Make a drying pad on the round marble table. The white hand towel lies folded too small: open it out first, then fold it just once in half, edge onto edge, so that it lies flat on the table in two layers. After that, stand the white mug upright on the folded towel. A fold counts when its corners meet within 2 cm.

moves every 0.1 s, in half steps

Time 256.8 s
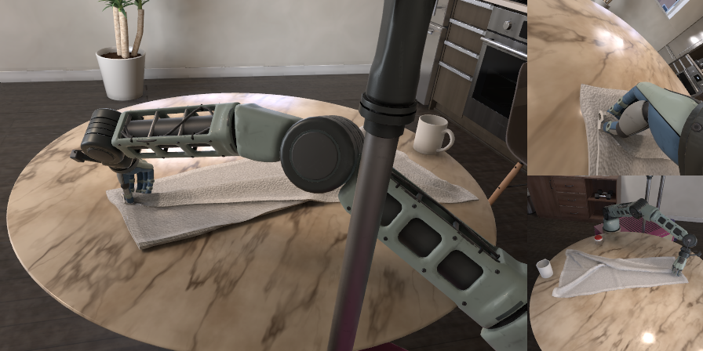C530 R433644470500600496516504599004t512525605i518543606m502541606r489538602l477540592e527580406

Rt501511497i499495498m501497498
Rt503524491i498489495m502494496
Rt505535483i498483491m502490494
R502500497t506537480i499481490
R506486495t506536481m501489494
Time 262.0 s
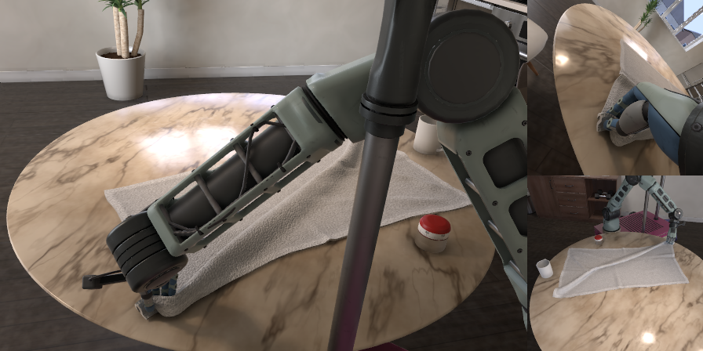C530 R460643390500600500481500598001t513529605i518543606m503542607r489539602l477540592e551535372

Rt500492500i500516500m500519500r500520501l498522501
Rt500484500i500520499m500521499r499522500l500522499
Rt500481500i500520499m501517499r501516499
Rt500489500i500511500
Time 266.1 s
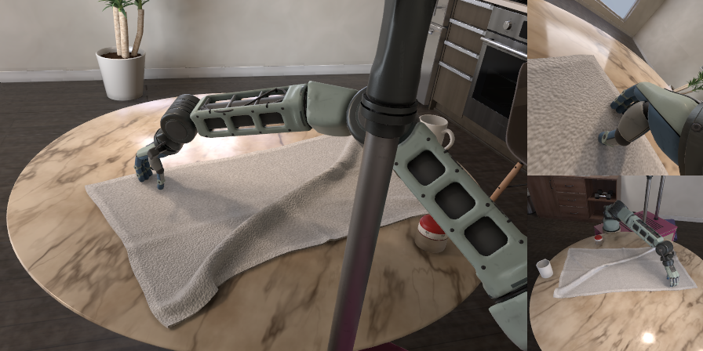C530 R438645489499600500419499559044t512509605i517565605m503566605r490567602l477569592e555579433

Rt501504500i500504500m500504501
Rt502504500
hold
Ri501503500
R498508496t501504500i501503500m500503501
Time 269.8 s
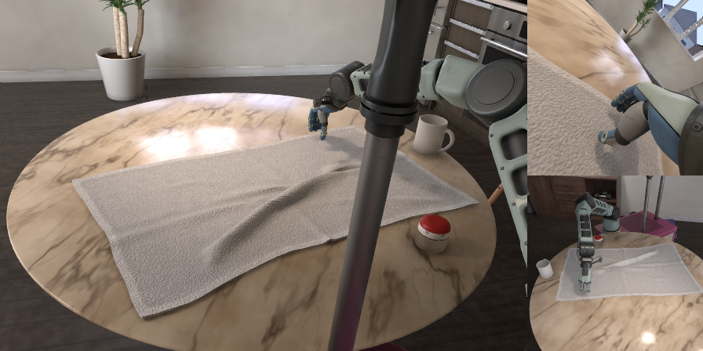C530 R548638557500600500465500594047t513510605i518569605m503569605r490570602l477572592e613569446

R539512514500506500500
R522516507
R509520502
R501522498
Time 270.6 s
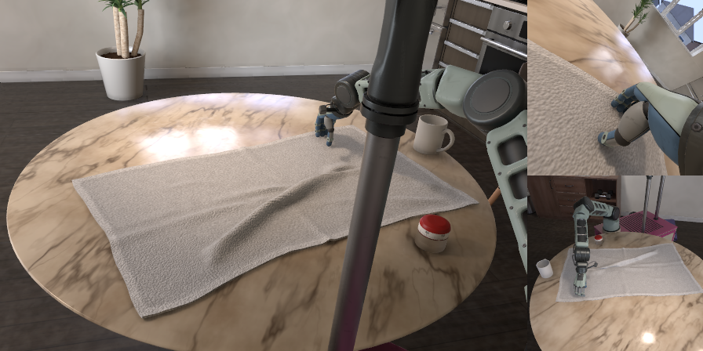C530 R551645562500600501467499594048t512508604i518569605m503568605r490570602l477572592e613576450

R460506535500496500500i499500500m500501501
R464506528m500502501
R472504522500498500500i500501500
R482506511t501503500
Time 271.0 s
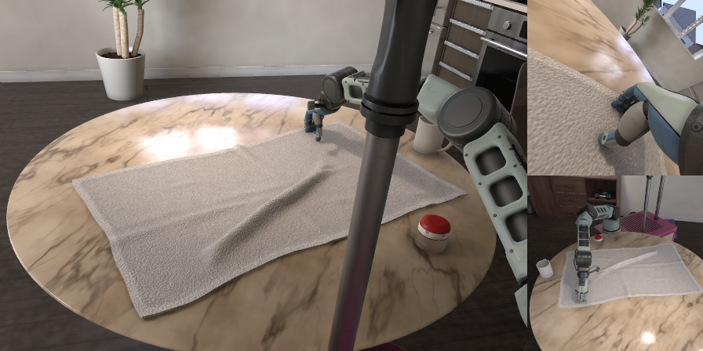C530 R543645569500600501465500594048t512508604i517568605m503568605r490570602l477572592e605586454

Rt502503500i500502500
Rm501503500
Rt502504500
R500502497
R498482499t502504500i501502500m500503501
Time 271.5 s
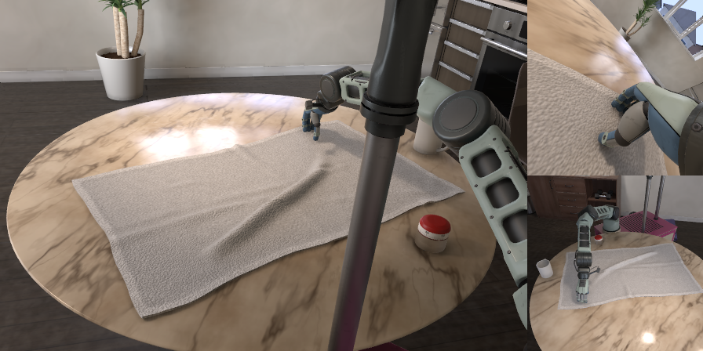C530 R542645569500600501465499594048t512509604i517569605m504569605r490570602l477572592e604586454

R495462496t501506500i501496500m500498501r500496500l500497500
R484452488502498501500t500505500m499495500r500495500l500496500
R467454478502496501500i500495500r500495500
R443470463500492500500t499500500i499500500m500499499r500495500l500495500
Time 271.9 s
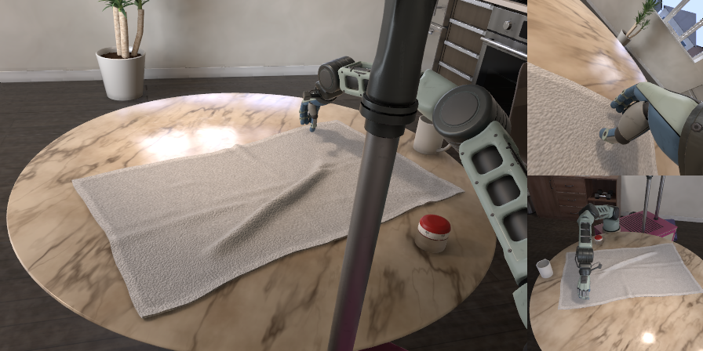C530 R538637567500600501463499593039t513515604i518565605m503566605r490565602l477568592e602583452

R424486452500490500500t501513498i499493499m500497499r500498500l500497500
R416494446500490500500t500501500i500498500m500497500l500499500e472480487
R416492446500492500500t501510498i500494499m500496499e472484487
R414492445500490500500t499494501i500502501m500499501
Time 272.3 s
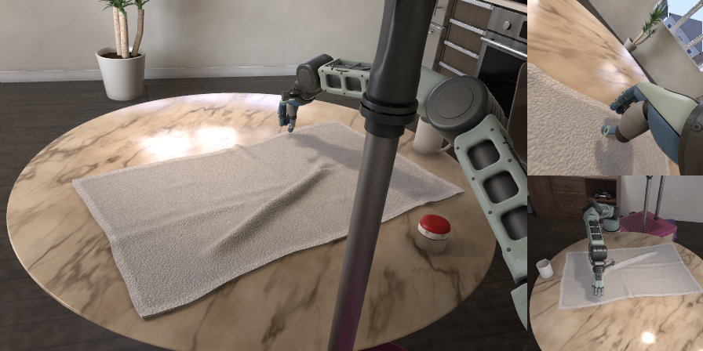C530 R521635556500600501457499590029t513520604i517561605m503563605r490563602l477566592e596578449

R413494443500490500500
R413494443500490500500
R415492447500490500500l500499500
R424494452500492500500
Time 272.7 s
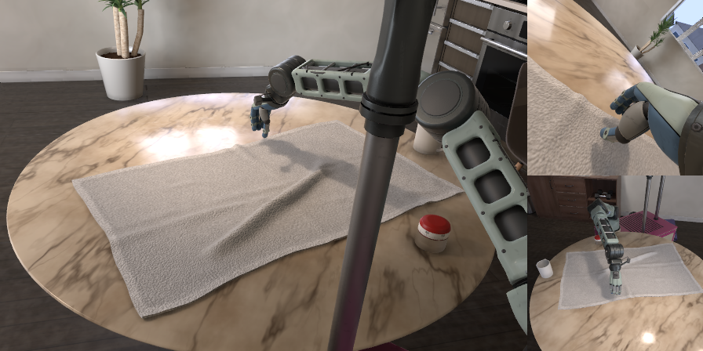C530 R501634544500600501450499587035t512516605i517563606m503563606r490563602l477566592e587575446

R433494456500492500500
R447494464500494500500
R463494476500496500500
R482496487
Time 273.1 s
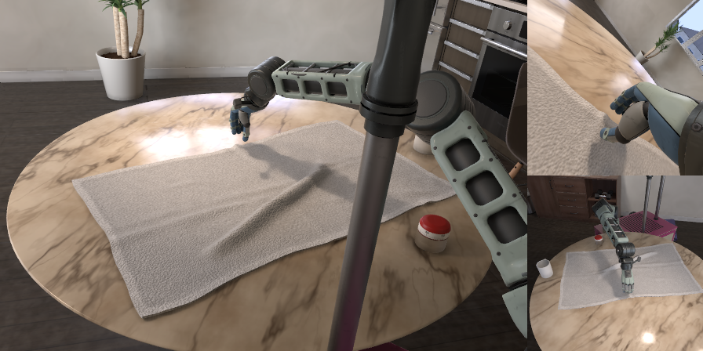C530 R490634537500600501446500584035t512515605i517563606m503563606r490563602l477565592e581575443

hold
hold
hold
R504514495t500496500i500504500m500504500r500504500l500504500
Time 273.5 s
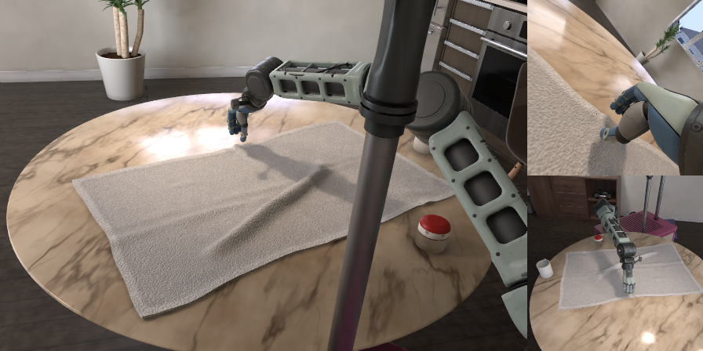C530 R489634536500600501446500584035t512515605i517563606m503563606r490563602l477565592e580575443

R506532495
R509538494r500504500
R508534496e510506507
R505526496502502501500e508508506
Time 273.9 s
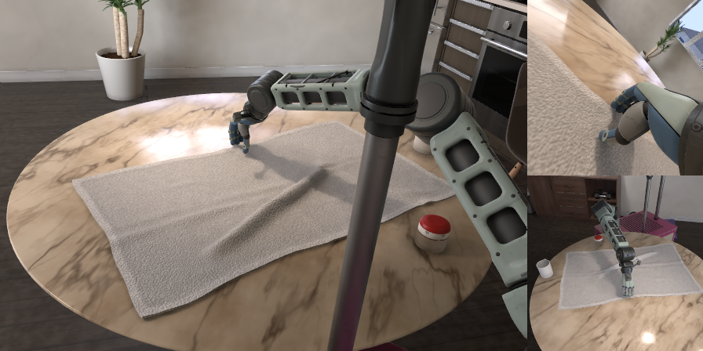C530 R490643536500600501446499584043t512512605i517567606m503567606r489568602l477569592e582576444

R502518497e502506504
R501512498500500500500
R501510498
R502508497
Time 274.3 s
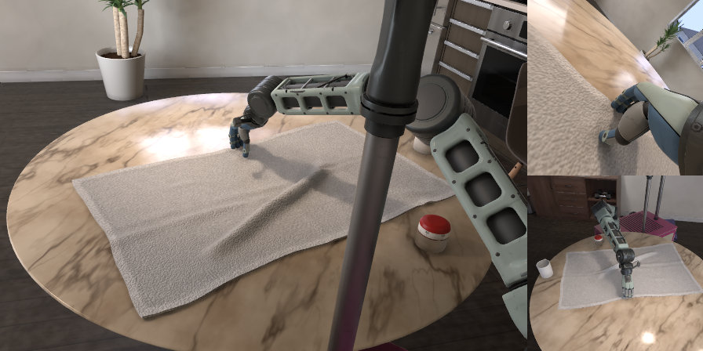C530 R490645536500600501446499584043t512511605i517567606m503567605r489568602l477569592e582577445

Rt501506500i500495500m500495500r500495500l500497500
hold
Rm500495500r500495500
Rt500505500i500494500m500495500r500495500l500497500
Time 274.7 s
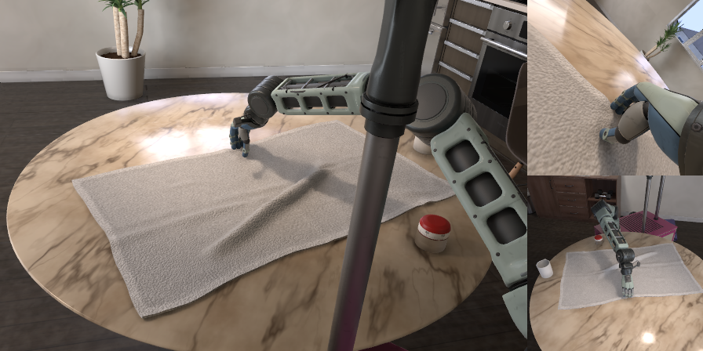C530 R491645536499600501446499584036t513514605i517564606m503563605r490563602l477566592e582576445

Rt500505500i501494500m500495500r500495500
Ri501494500m500495500r500495500l500497500
Rt500505500i500494500m500495500r500495500l500497500
Rt500505500i500494500m500495500r500495500l500497500
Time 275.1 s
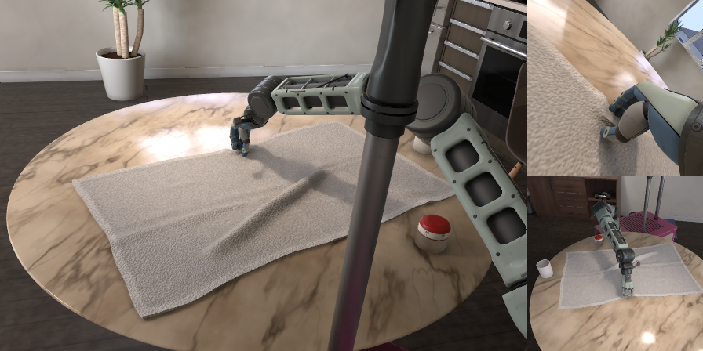C530 R491645536499600501447499584027t512518605i518557606m503556605r490556602l477562592e582576445

Rt500506500i500493500m500495501r500495500l500497500
Rt500506499i500493499m500495500r500495500l500496500
Rt500507500i500493500m500495500r500495500l500495500
Ri500494500m500495500r500495500l500495500
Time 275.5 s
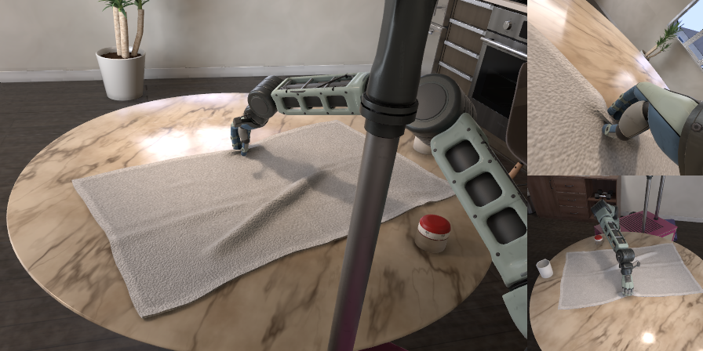C530 R491645536499600501447499584016t512522605i518550605m503551605r490551602l477558592e582576445

Rt501505500i500495500m500495500r500495500l500494500
Rt501507499i500493499m500495500r500495500l500494500
Rt501508499i500493499m500495500r500495500l500494500
Rt501503499m500495500r500495500l500493499
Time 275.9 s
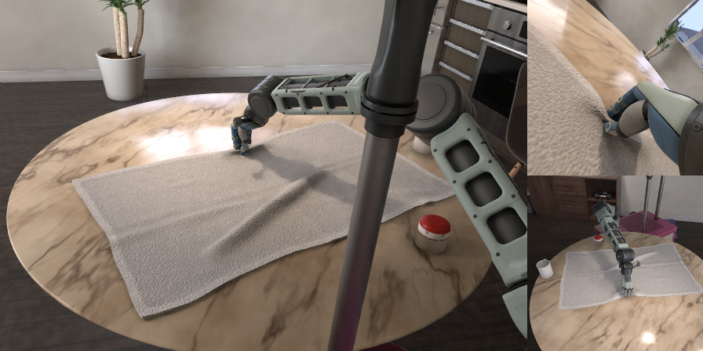C530 R491645536500600501447499584007t512526605i518545606m503545606r489544602l477550592e582576445

Ri500499500m500494500r500495500l500493499
Rm500494499r500495500l500494500
Rt501508498i499495498m500498498l500494500
Rt502522493i499488495m501496497
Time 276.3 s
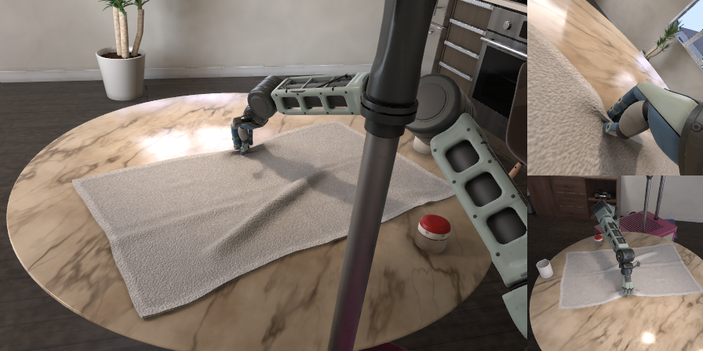C530 R491645536500600501446499584005t512525604i518543606m503542605r489539602l476542592e582576445

Rt504533485i498482491m501493495
Rt505535482i498481490m501491495
R501500496
R504484495m502490495
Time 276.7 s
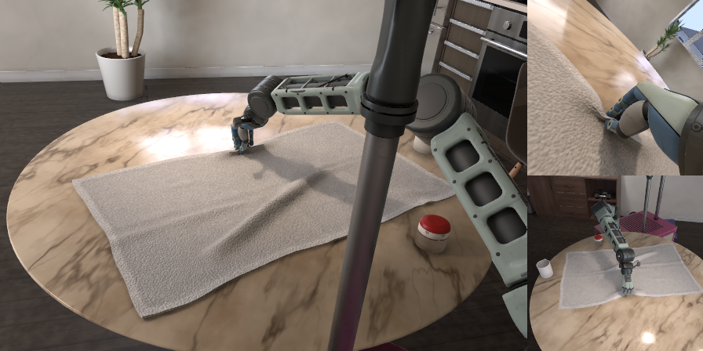C530 R491645535500600501446499584001t512529603i517542605m501543605r489538602l476540592e582576445

R505466494t505533483i498481490
R504452491i498480490m502489494
R504454491m501488494
R503460492
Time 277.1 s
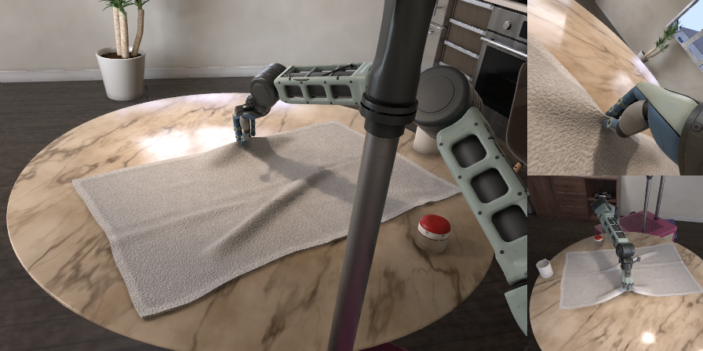C530 R492636534500600501447499585001t513530604i518542606m503544606r489538602l476540592e583572443

R502474494t504533482
R501486496t505533482i497479489m502488494
Ri497478489
Rm502488494
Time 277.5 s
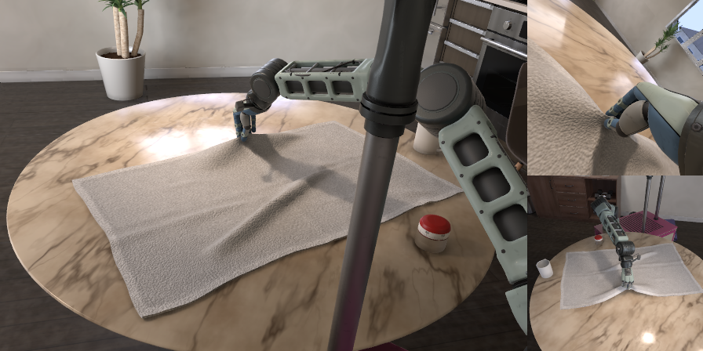C530 R492634534500600501446499584000t513531604i518543606m505543606r489538602l476540592e584571442

hold
hold
hold
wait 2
R488498509
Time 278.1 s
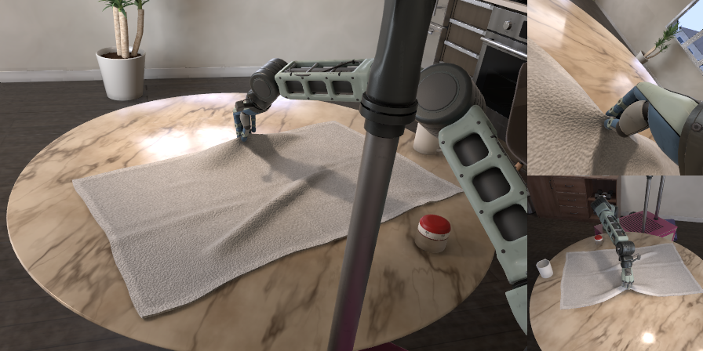C530 R492634534500600501447499584000t513530604i518543606m504543606r489538602l476540592e584571442

R476500519
R468504524
R468502526
R471502523
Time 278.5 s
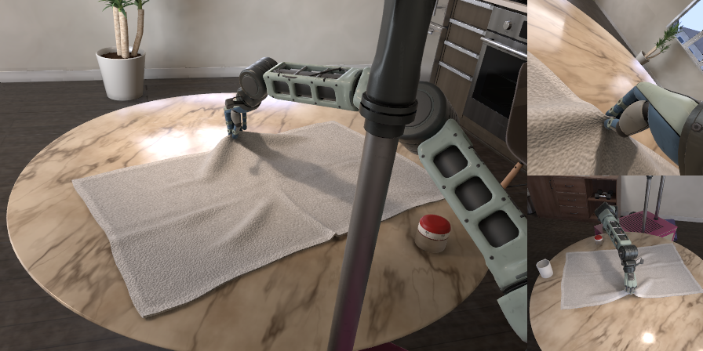C530 R486635539500600500447500584000t513530604i518543606m504543606r489538602l476540592e576580445

R477502518
R488500509
hold
hold
R501496498
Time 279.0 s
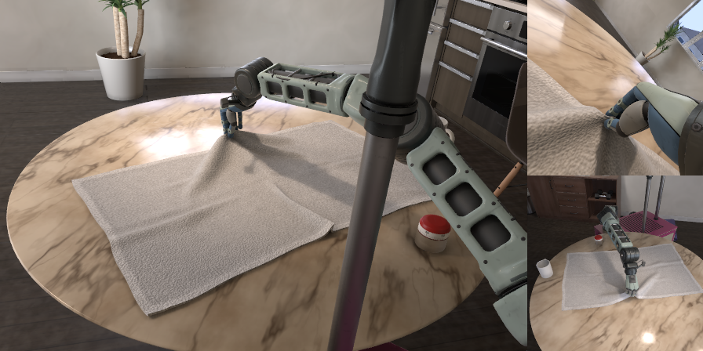C530 R482636542500600501446499584000t513530604i518543606m504543606r489538602l476540592e571586445

hold
R503486492
R510464483
R518440471
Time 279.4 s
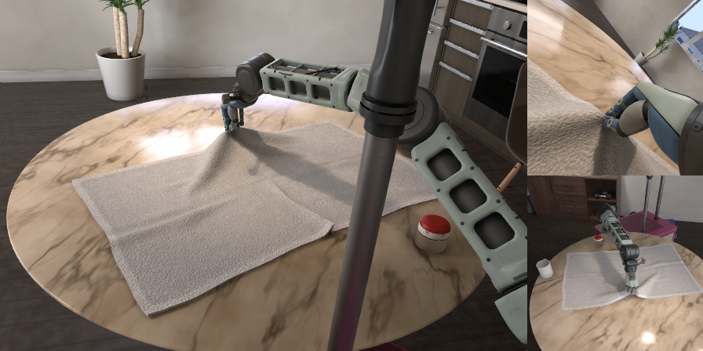C530 R484631540500600501447499585000t513530604i518543606m504543606r489538602l476540592e573582444

R523424462
R530414452e548426475
R535412446
R541420438
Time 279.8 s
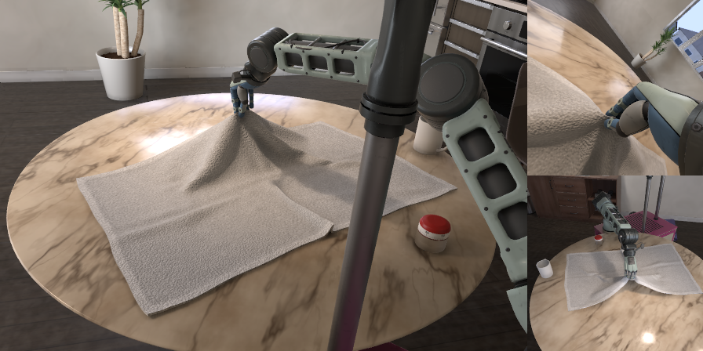C530 R490616531500600501447499585000t513530604i518543606m504543606r489538602l476540592e583566439

R545428429
R551438421
R553448417
R555458414
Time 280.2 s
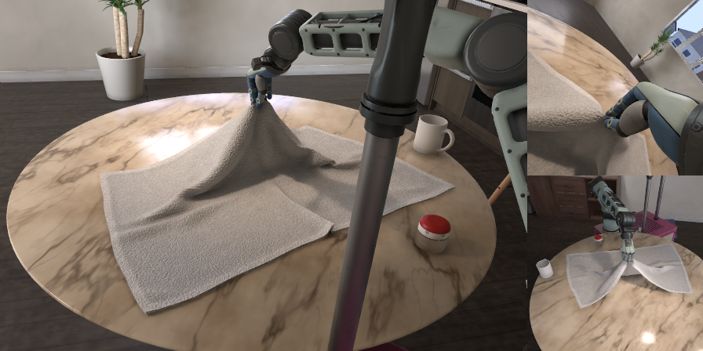C530 R502601512500600501446499584000t513530604i518543606m504543606r489538602l476540592e596546426

R557468413
R558478411500498500500e559436427
R559490409
R559504409
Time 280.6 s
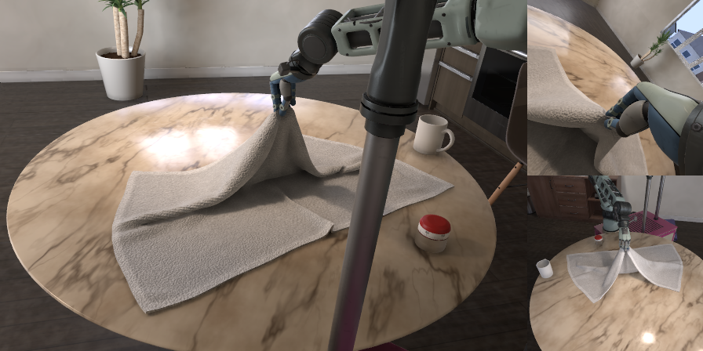C530 R515598493499600502446498584000t513530604i518543606m504543606r489538602l476540592e609531408

R556516410
R557528413
R553538417
R547544423
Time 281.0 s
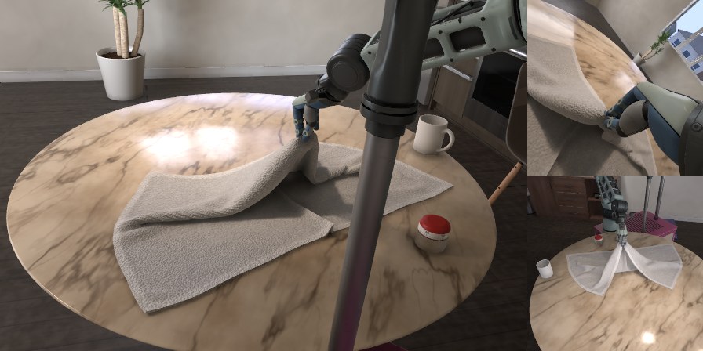C530 R526605477500600502446498584000t513530604i518543606m504543606r489538602l476540592e614521389

R540546435
R532546449
R526548457
R523550462498498499500
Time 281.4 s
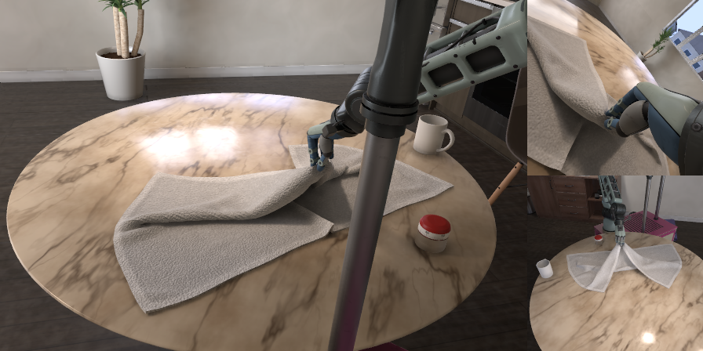C530 R534616465500600502446499584000t513530604i518543606m504543606r489538602l476540592e614517379

R519552467
R518554471
R515554473
R513556475
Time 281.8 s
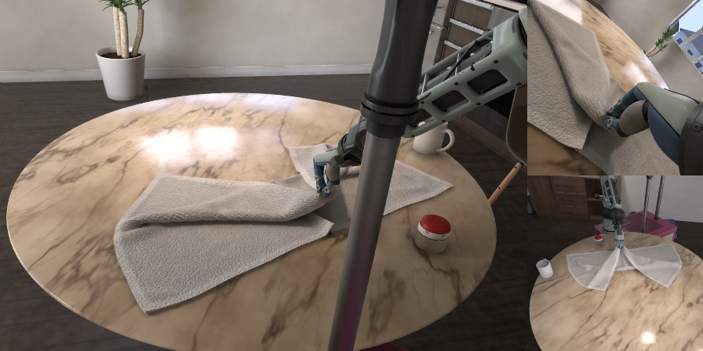C530 R538630458500600501445499583000t513530604i518543606m504543606r489538602l476540592e610517378

R515556476e469502502
R514548478e466502500
R510536483
R506528485498500499500e483502503
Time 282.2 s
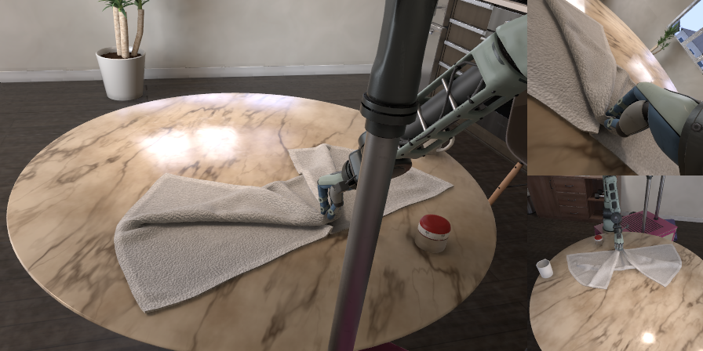C530 R541639454500600501445499583000t513530604i518543606m504543606r489538602l476540592e603517377

R505520489e507504515
R505510496502502501500e511502513
Re505500504
hold
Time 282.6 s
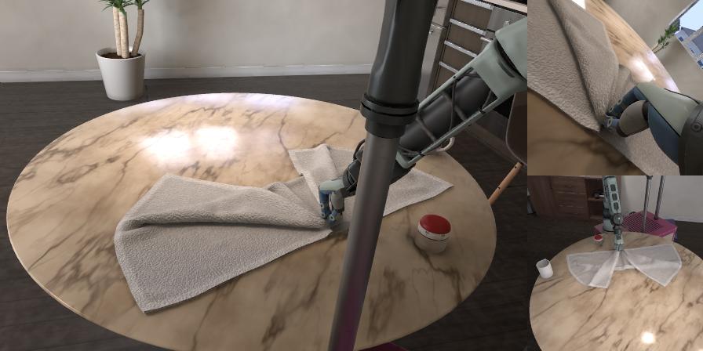C530 R541641453500600501445499584000t513530604i518543606m504543606r489538602l476540592e604518379

R500498497
hold
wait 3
R500500500
R500502500
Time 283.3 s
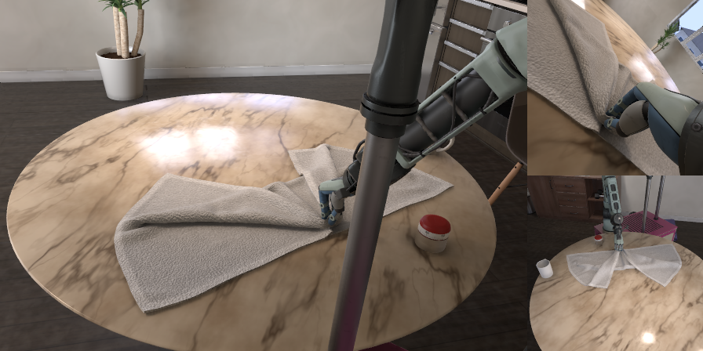C530 R541641453500600501445499584000t513530604i518543606m504543606r489538602l476540592e604518379

hold
hold
R500494497
R498490499t504533483
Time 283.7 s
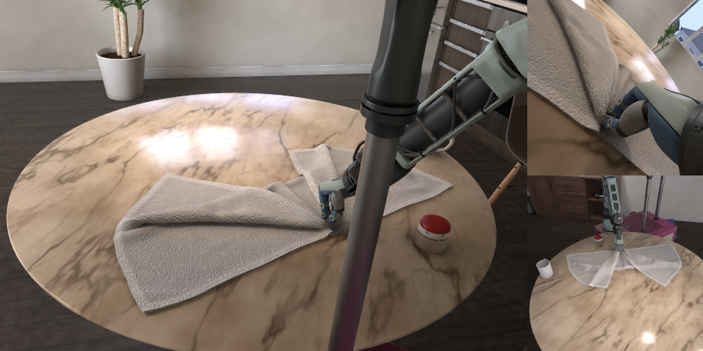C530 R541641453500600501445499584000t513530604i518543606m504543606r489538602l476540592e604518379

R498492499t503524489i498486493m500493495r500504500l499503501
Rt501508497i499500498m499504498r500508500l499510501
Rt500495501i499510500m499509499r499515500l500517501
Rt499492501i499513500m500511499r500511500l500513500
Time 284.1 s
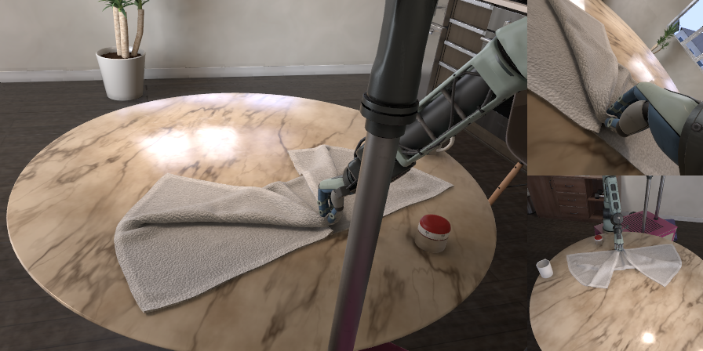C530 R541640453500600501445499584002t513532603i519546606m503546605r489544602l476546593e603517378

Rt500490501i499509499m500510500r500507500l501507499
Rt500495500i500504499m500505500r501504500l501502499
Ri500499499m500501500
R500496500t500501500i500498500m500499500r500502500
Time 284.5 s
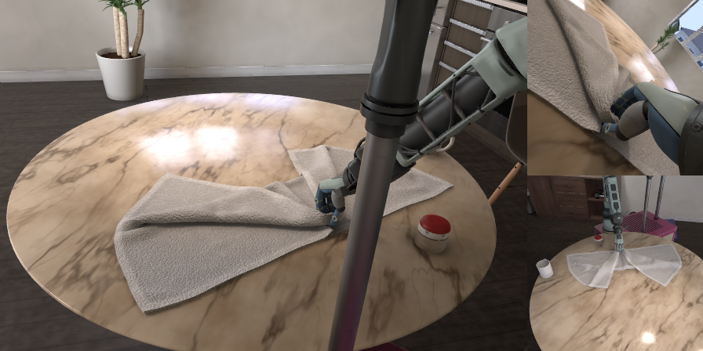C530 R541641453500600501445499584020t513523604i518556605m503556605r490554602l477557592e603517378

R500484500t500506499i500499500r500497500l500497500e512498497
R500472500t501513497i500496499m500498499e529496494
R502468501t502519494i500493498m500496499e530496492
R502462504t501513495i500495498m500498499r500501500l500500501e532496491
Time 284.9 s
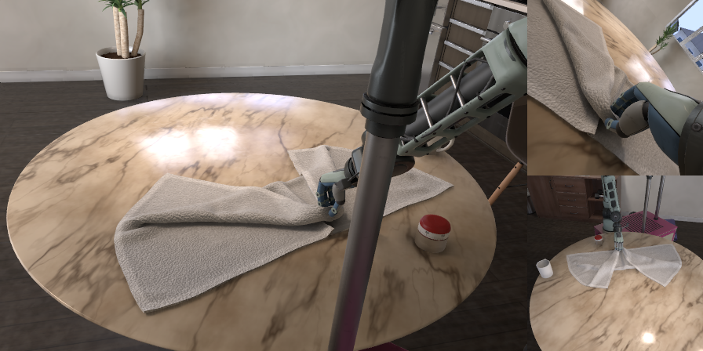C530 R541637454500600501445499584010t513532603i518553604m503555604r490552602l477554592e607517376

R505450514t500496501i500504501m500505501r500507501l500507501e535496489
R513448529t499480503i500513501m500512501r500512500l500511500e537498497
R523464557500498500500t499474503i500516501m500514501r500515500l499514499e542508528
R532480581500496500500r500512499l500511499
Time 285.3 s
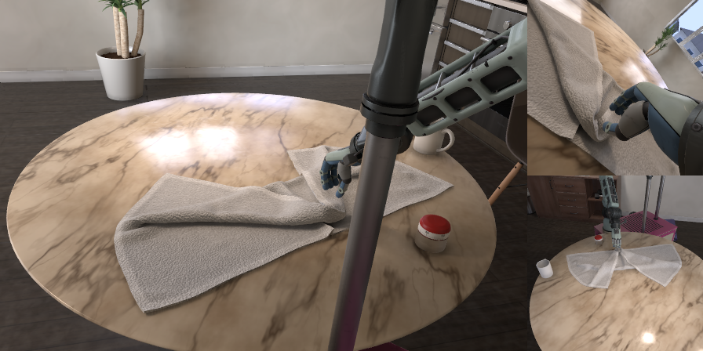C530 R544627461500600501445500583031t513520604i518563605m503564605r490563603l476564592e616517378

R537490594500496500500
R540492601502496501500
R540492601
R540494601500498500500
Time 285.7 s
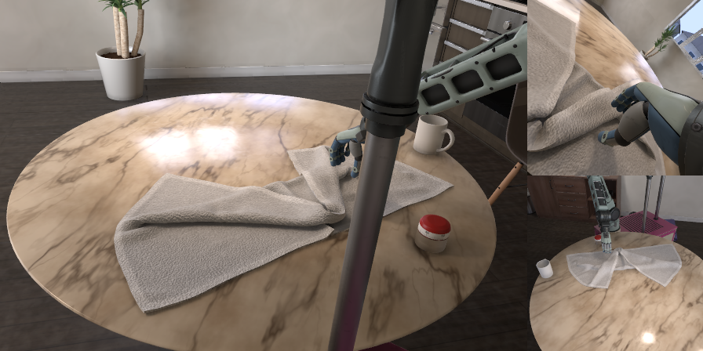C530 R553625483499600501443499582047t513509604i518569605m503569606r490570602l477571592e628524394

R543498601500496500500
R543506601
R542514598501496498500e550562577
R542520595501496498500
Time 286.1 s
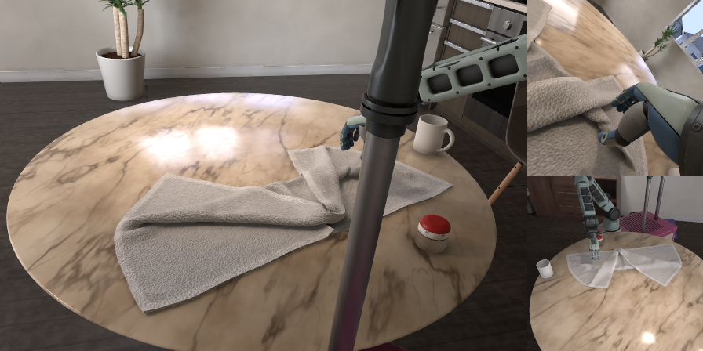C530 R562626505500600500440500580047t513509604i518569605m503569606r490570602l477571592e640536412

R543524596502496501500
R541524592502496501500
R539524586
R530526571500498500500
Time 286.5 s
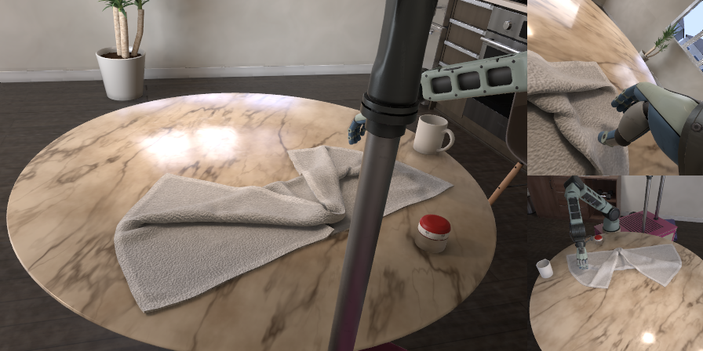C530 R571632526499600500438499579047t513509604i518569605m503569606r490570602l477571592e647551426

R521536550
R510542527501498498500
R502540511
R500536503
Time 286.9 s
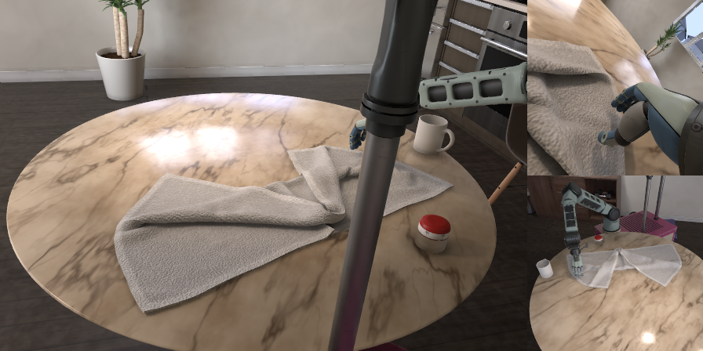C530 R574640534500600500437500578047t513509604i518569605m503569606r490570602l477571592e648560433

R498528499502500501500
R501520506502504501500
R506510519500516500500
R511506533498526499500m500501500e462492507
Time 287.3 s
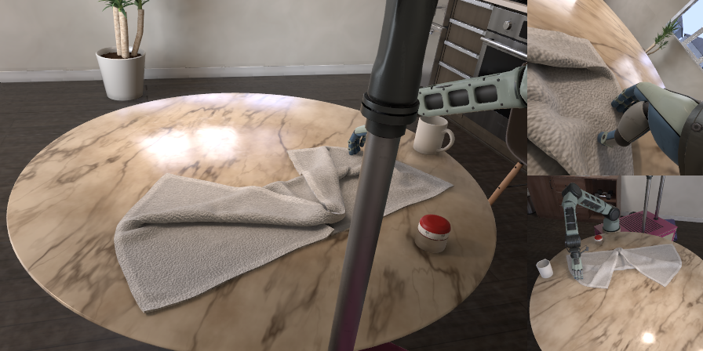C530 R575645536500600501441499581048t513508604i518568605m503568605r490570602l477571592e646560435

R515506541500530500500t499502500i500501500e457494508
R518506540500532500500m500502500e452492507
R520506537500534500500m500503501e450492508
R523506539500534500500
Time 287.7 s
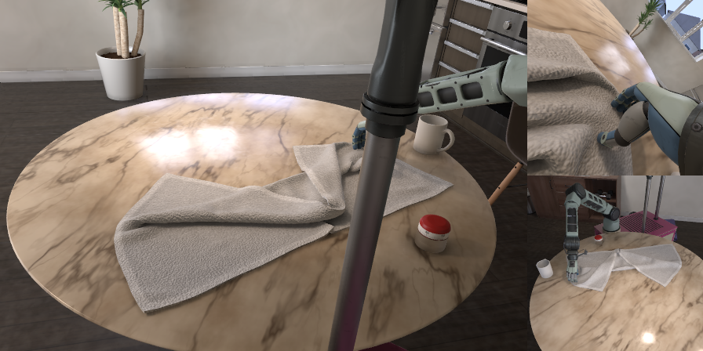C530 R577645544499600501459499591048t513508604i518568605m503568604r490570602l477571592e636558436

R526506536500532497500t499503500
R525504533500532497500i499502501
R524504528501528498500
R519504521500520500500t499503501i499503501
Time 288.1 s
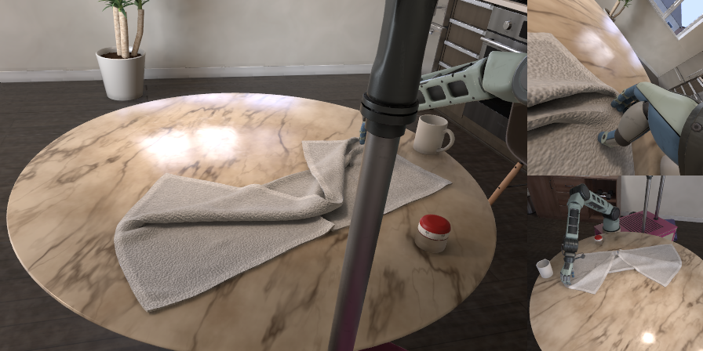C530 R582645552500600501481499598047t513509604i518568605m504569605r490570602l477571592e627558437

R510506510500510500500
hold
Ri500503500
Rt500501499i500503499r500499500
R501498498t500502499r500497500l500498500
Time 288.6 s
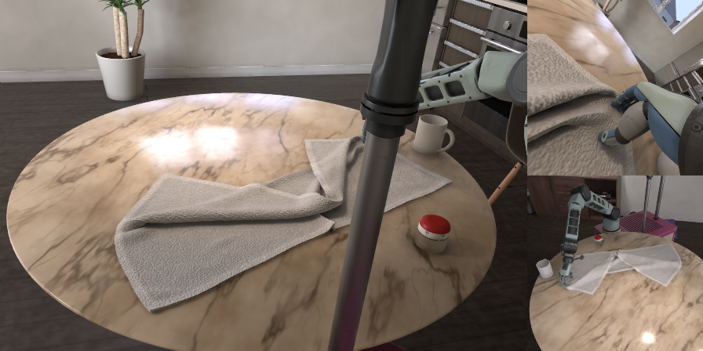C530 R584645554500600501487499599047t512510605i517569606m503570605r490570602l477571592e625558438

R501476498t500500499m500502500r500499500l500501500
R498452499t500505500i500495500m500495500r500495500l500495500
R491438498t500505500i500495500r500495500
R483444500500494500500i500495500
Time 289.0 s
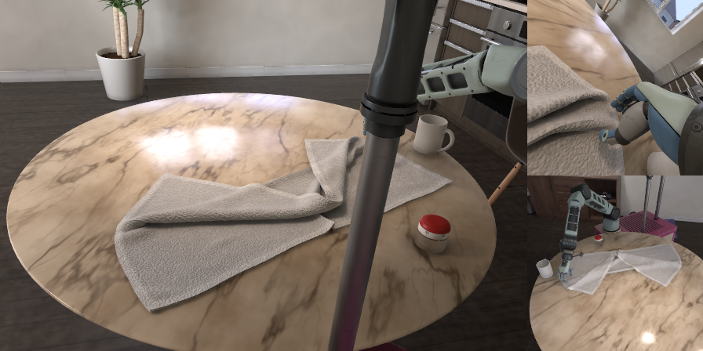C530 R583637554500600501488499599041t513513604i517567605m504567605r490565602l477567592e625556436

R476460499500480500500t500503500i500495500m500495500r500497500l500497500
R471476499500470500500t501509499i500494500m500497500
R464484501500466500500t500500501i500499500l500499500
R456488502500464500500t500507499i500496499m500497499
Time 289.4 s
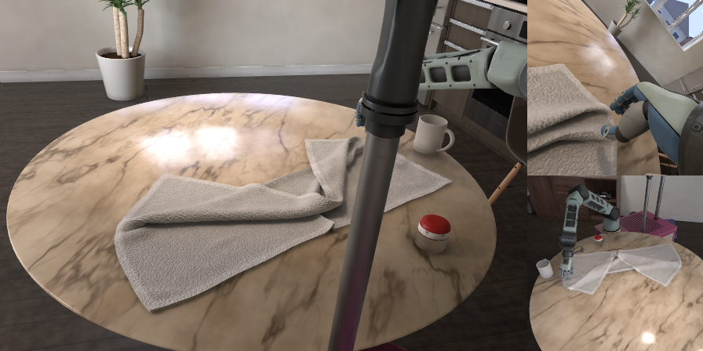C530 R577631554500600501468499595030t513519604i517562605m504563605r490562602l477564592e630559438

R454490501500462500500t499497500i500501500m500499500
R454492501500462500500t500498500
R454494501502464501500
R454496498500464503500
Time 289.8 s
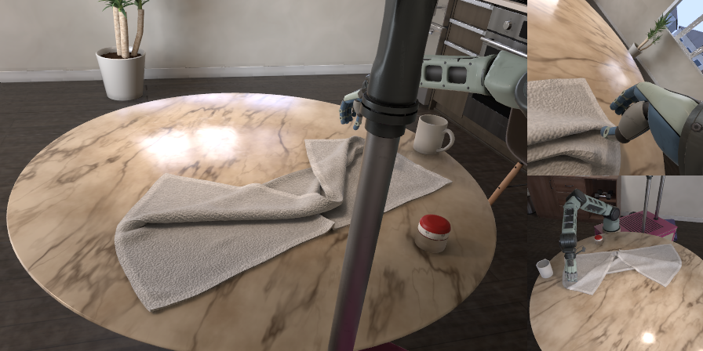C530 R567630555500600501443499582032t513517604i517562605m504562605r490562602l477564592e633568444

R457498498499462502500
R458502499500462500500
R458504499500464500500i500499500
R460506498500462500500e483556530
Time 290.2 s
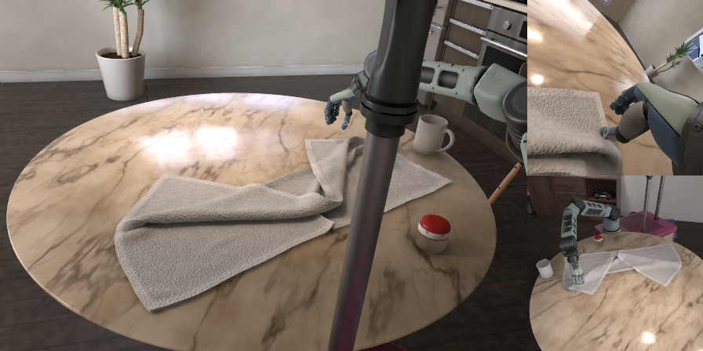C530 R558630555500600501424499565033t513517604i517562605m504562605r490562602l477564592e631579450

R461506496500462500500e477556528
R462508497500464500500
R464508498500468500500
R470506498500472500500
